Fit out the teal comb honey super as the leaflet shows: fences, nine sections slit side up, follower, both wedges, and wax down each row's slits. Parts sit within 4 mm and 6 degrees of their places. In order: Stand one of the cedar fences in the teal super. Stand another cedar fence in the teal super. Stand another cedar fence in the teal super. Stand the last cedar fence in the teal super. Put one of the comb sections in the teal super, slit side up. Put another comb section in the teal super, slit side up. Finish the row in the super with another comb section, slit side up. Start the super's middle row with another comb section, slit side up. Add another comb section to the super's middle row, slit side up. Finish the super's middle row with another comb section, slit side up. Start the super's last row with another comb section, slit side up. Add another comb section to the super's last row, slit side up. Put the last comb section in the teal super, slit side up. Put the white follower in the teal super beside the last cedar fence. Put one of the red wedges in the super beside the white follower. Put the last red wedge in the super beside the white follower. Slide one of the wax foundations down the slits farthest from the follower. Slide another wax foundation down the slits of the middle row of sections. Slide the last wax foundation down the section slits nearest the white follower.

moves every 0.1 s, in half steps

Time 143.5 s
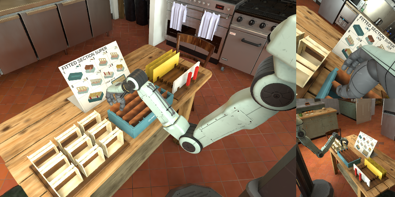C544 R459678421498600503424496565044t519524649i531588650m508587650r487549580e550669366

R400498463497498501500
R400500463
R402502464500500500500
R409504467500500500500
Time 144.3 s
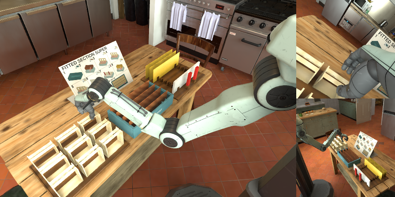C544 R427680409499600502424498565044t519524649i531588650m508587650r487549580e527658365

hold
hold
hold
R501510503
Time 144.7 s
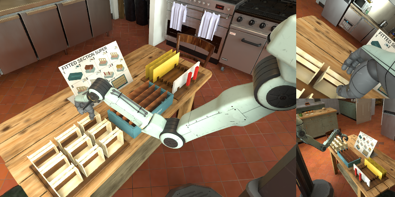C544 R427681409498600502424498565044t519524649i531588650m508587650r487549580e528658365

R502522501
R502526501
R500524500
R500518500
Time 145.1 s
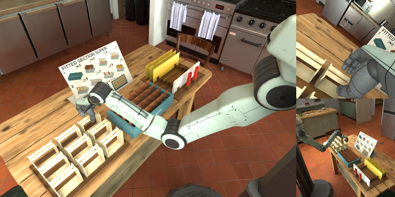C544 R427686409498600502424498565044t519524649i531588650m508587650r487549580e529659364

R500510500
hold
R502502501
hold
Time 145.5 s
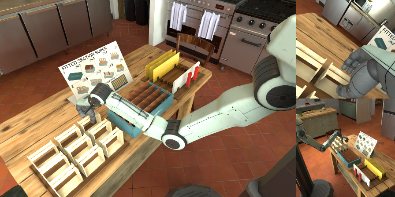C544 R427687409498600502424498565044t519524649i531588650m508587650r487549580e530659364

R500500500
Rt500504500i500497500m500497500
Rt500507500i500493500m500494500
Rm500494500
Rt500505500i500493500m500494500
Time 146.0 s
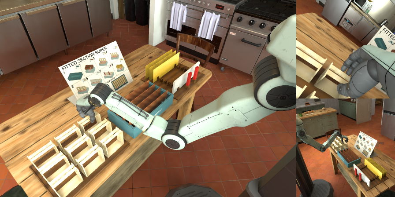C544 R427687409498600502424498565035t519529649i531584650m508583650r487549580e530659364

Rt500505500m500495500
Rt501504499i500497499m500497499r500500499
Rt501506498i499497499m500497498r500500496
hold
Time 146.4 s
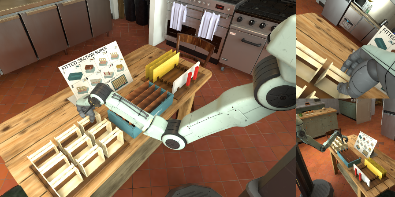C544 R427687409498600502424498565029t519532649i531579650m508579650r487549578e530659364

Rt500508499i499495499m500496499r500500496
Rr500500497
Rr500500497
R500498500i500496499r500500497
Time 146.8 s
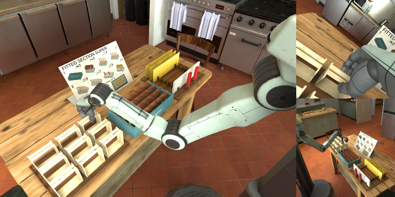C544 R427687409498600502424498565028t519532649i530579650m509579650r487549574e530659364

R500486500r500501497
R500468500
R500442500
R502420501t501507499i500497500r500501499
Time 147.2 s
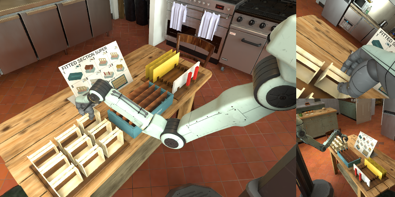C544 R427680409498600502424497565028t519532649i531579650m509579650r487550571e528658365

R511406505501500503500
R526404515503500504500t501506498
R549422532503500504500t500505499m499497499r500500501
R571446545504500504500t500504499i499498499m499498499r500499502
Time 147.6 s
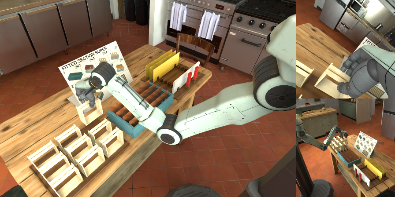C544 R432661413495600504424494565028t519532649i531579651m509579650r487550570e526656368

R586472555506500505500r500499503
R591490559506500505500
R595500561504500504500t501507498i500497499m500497499
R593502560504500504500t501508498i500496499r500501499
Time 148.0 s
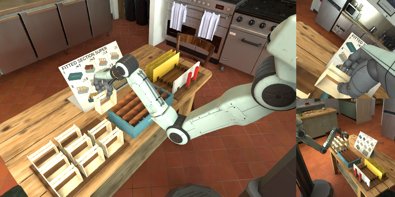C544 R451657425490599508425487564028t519531649i531579650m508579650r487549573e538662372

R585504554504500504500r500501497
R573506546m500496499
R551512532502502501500
R529516519
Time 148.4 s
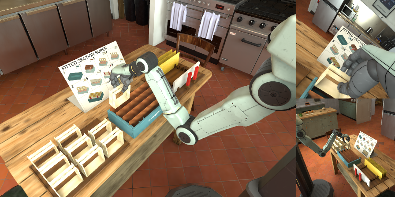C544 R467658436487599511425483564028t519532649i531579650m508579650r487550570e548666374

R512512508
hold
R500500500
hold
hold
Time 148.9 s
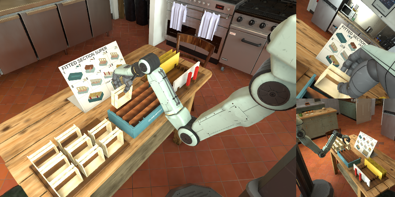C544 R469660437487599511425483565028t519532649i531579650m508579650r487550570e549667373

R496506498500498500500
R493512496
R493516501
R494514504
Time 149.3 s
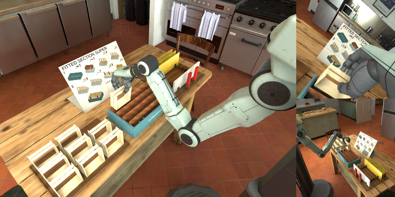C544 R467663437487599511425484564028t519532649i531579650m508579650r487550570e550667373

R498512504
R500510500
R504506497
R507502495
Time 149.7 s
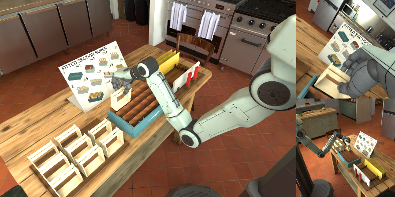C544 R467664436487599511425483564028t519532649i531579650m508579650r487550570e551668372

R507500495
R505500494
R500502500497500496500
R493506505495500493500
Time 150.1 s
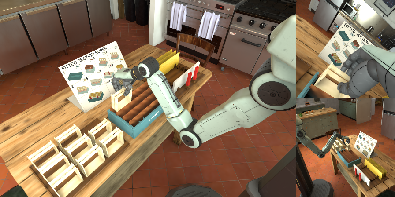C544 R468665436489599509425485564028t519532649i531579650m508579650r487550570e551668372

R488508510493500492500
R491508509493500492500
R495504506496500496500
Rt499507499r500501499
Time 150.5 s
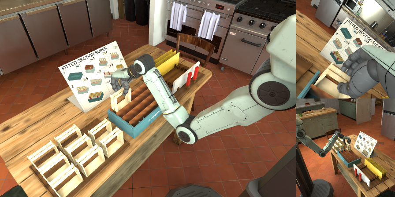C544 R466667437494600505424492565028t519532649i531579650m508579650r487550570e548665375

hold
hold
R493506505496500494500
R488514510492502489500
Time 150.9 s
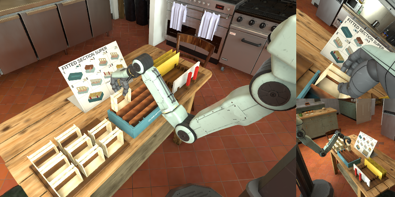C544 R466667437495600504424494565028t518532649i531578650m508579650r487551569e546665376

R489522508
R496530503
R499540497t501508498
R499550497
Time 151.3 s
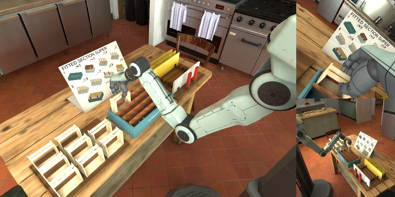C544 R465674438498600502424498565028t518532649i531579650m508579650r487551569e546665375

R499554497
R498550499
R499540497
R501528498
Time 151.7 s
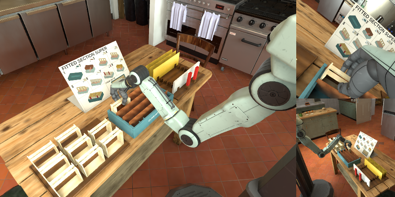C544 R464685438498600502424498565028t519532649i531579650m508579650r487551569e550667372

R501516498
R500508500
R500504500
hold
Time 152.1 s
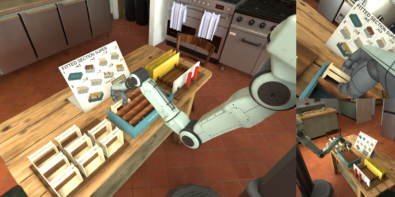C544 R464687438498600502424497565028t518532649i531579650m508579650r487551569e551668371

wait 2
Rt501504500i500498500m500498500
Rt500501500i500499500m500499500
Rt500499500i500501500m500501500
hold
Rt500499500i500502500m500502500
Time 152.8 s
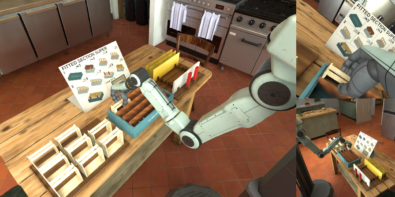C544 R464687438498600502424497565030t519530649i531579650m508580651r487551569e551668371

hold
Rt500495500i500505500m500505500r500500501
Rt500497500r500498505
Rt501498500r500498507
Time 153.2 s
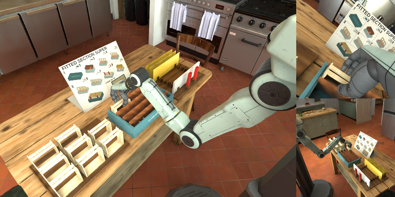C544 R464687438498600502424497565038t518527649i531584650m508585651r487551571e551668371

Rr500498507
Rr500499505
hold
Rr500500502
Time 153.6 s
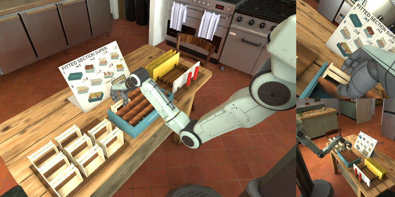C544 R464687438498600502424497565039t519527649i531585650m508586651r487549579e551668371

Rm500500499
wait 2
R500486500t500498500i500503500m500503500
R496470498
R480458483m500502500
